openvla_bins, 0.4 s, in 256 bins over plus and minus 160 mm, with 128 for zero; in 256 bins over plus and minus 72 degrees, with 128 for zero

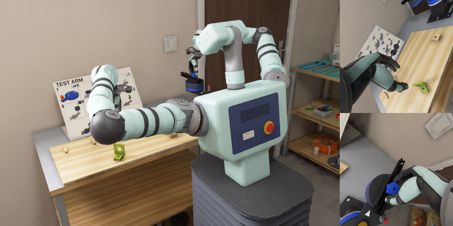R 131 -211 1578, 11 96 24, -32 -20 93, 42, tips 13 12 104, 18 67 105, 3 67 105. L -207 -4 1163, 5 91 41, 9 41 -91, 42, tips 13 -12 105, 20 -66 105, 5 -67 105. Base. Camera 692, -5 -91 -41

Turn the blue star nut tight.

128 128 128 128 128 128 102 128 132 128 128 124 128 128 124 128 128 128 128 128 128 128 135 128 128 128 128 128 128 128 128 128 128 128 128
